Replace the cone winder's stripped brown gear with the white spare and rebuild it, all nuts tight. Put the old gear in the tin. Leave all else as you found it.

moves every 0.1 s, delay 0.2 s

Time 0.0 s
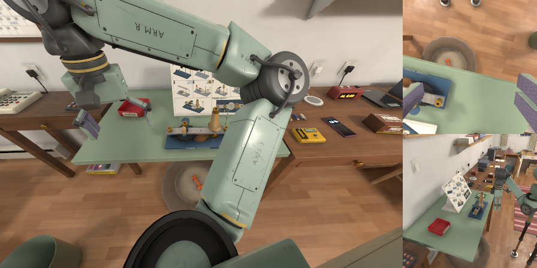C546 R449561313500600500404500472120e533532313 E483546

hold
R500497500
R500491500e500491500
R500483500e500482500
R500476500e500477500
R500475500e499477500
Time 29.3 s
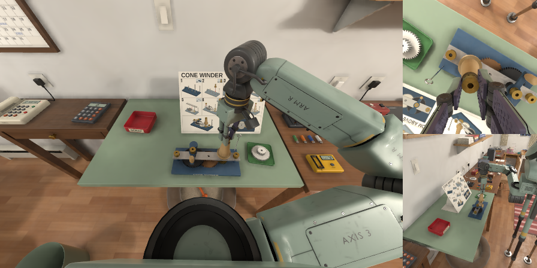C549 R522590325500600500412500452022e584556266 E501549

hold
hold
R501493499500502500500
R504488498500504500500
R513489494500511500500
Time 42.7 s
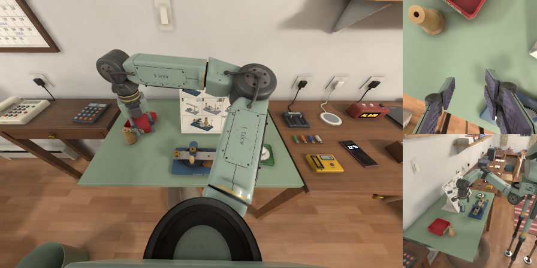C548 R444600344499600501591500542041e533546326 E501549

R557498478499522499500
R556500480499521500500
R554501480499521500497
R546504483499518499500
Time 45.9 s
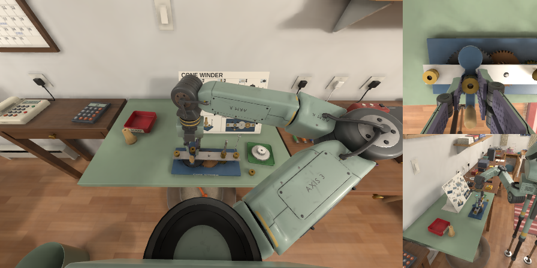C548 R490609327500600500600500506022e574552292 E501549

R501499500500443500500e499517507
R501499500500443500500e499506503
R501499500500442500500e500500500
R501499501500442500500e500498499
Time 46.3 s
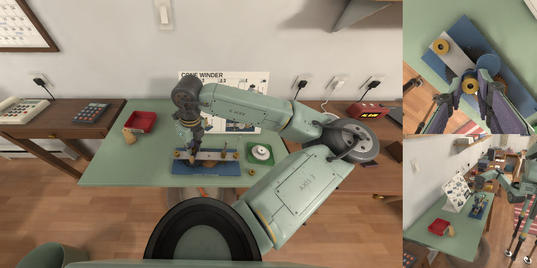C548 R490609327500600500561500579022e574561295 E501549

R501499501500442500500
R501499501500443500500e500500500
R500499501500443500500e500498500
R500499501500442500500e499494499
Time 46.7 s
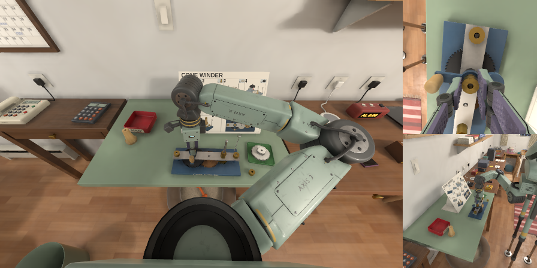C548 R490609326500600500480500598022e574563296 E501549

R500499501500442500500e499500501
R500499501500442500500e500496499
R500499501500442500500e500501501
R500499501500443500500e500498500
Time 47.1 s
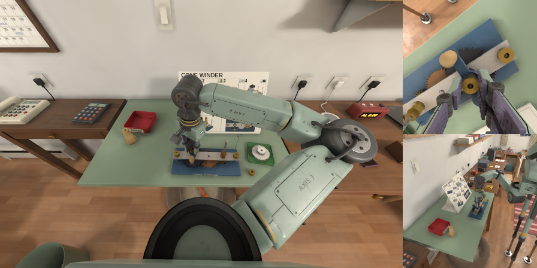C548 R490609327500600500413500549022e574562296 E501549

R500499501500442500500e499502502
R499499501500442500500e500497500
R499499500500443500500e500501501
R499499500500448500511
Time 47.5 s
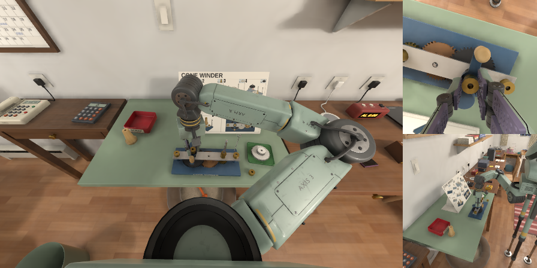C548 R490609327500600500406500465022e574563296 E501549

R499499500500466500500
R500499500500493500500
R500500500500523500500
R500501500500547500500
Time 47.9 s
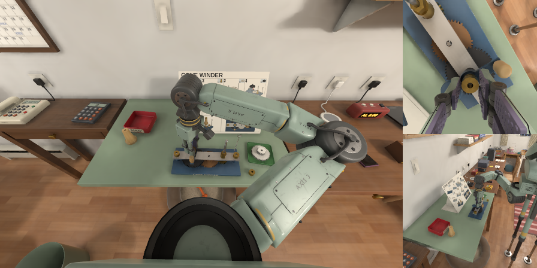C548 R490609327500600500443500418029e573565297 E501549

R500500500500556500500e502474489
R500500499501559500500
R500500500501559500500
R500500500500559501500
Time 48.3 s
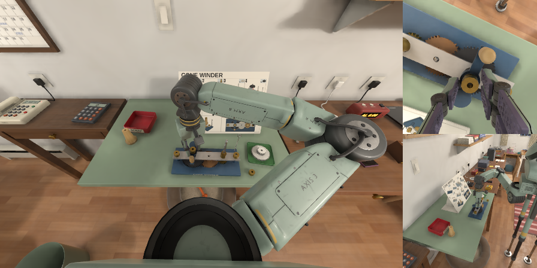C548 R490609327500600500404500472033e574558295 E501549

R500499500500558501500e498482491
R501500500500558500500e499490495
R500500500500559500500e499496499
R500500500500559500500e500497499
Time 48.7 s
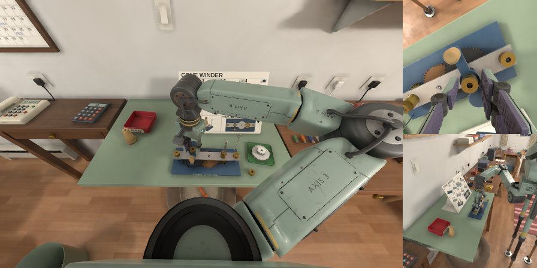C548 R490609327500600500417500556033e573548290 E501549

R500500500500558500500e501501500
R500500500500559500500e500499499
R500500500500558500500e501502500
R500500500501560500500e501500499
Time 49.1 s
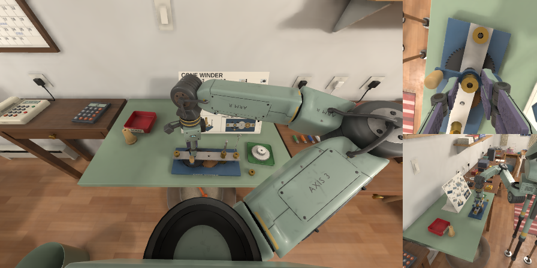C548 R490609327500600500490500600033e573547290 E501549

R500500500501558500500e500500500
R500500500500558500500e501502501
R499500500500558500500e500499500
R500500500500558500500e500502501
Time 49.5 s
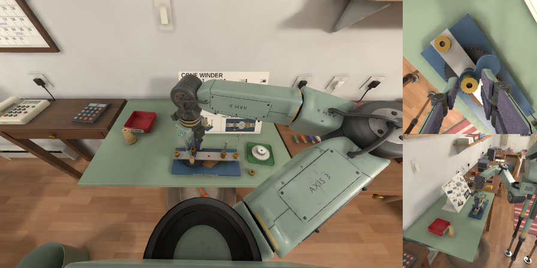C548 R490609327500600500572500570033e573547290 E501549

R500500500500558500500e500499499
R500500500500558500500e501501500
R500500500500559500500e500501500
R500500500500558500500e500500500
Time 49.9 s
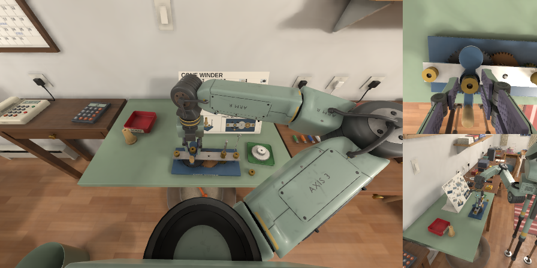C548 R490609327500600500599500490033e573547290 E501549

R500500500500560500500e500502501
R500500500500559500500e499497499
R500500500500558500500
R500500500500555500484e494476490
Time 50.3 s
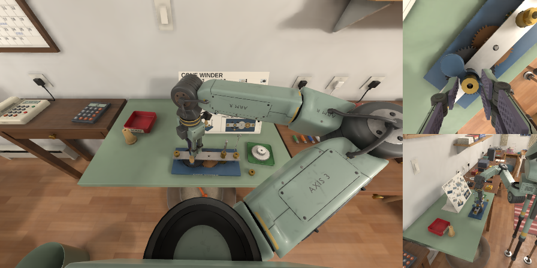C548 R490609327500600500556500417033e573547290 E501549

R500499500500533500500
R500500500500513500500
hold
hold
